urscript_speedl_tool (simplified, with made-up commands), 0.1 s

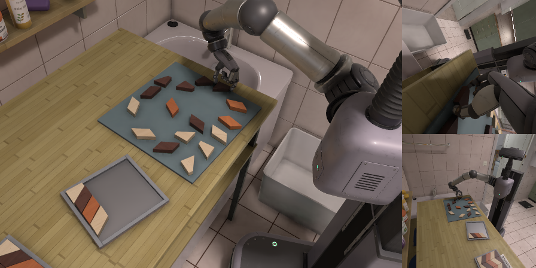R 140 792 924, -16 95 -26, 86 0 -52, 31, tips 13 9 104, 13 68 105, 6 36 62, -9 34 55. Base. Camera 1618, 6 75 66, 100 -8 0

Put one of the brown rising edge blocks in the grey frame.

speedl(in_tool([0.000, 0.000, 0.000, 0.00, 0.00, 0.00]), a=5)
rq_move(176)
set_thumb([0.000, 0.012, 0.000])
set_index([0.000, -0.018, 0.000])
set_middle([0.000, 0.000, 0.000])
set_ring([0.000, 0.000, 0.000])
set_base([0.000, 0.000, 0.00])
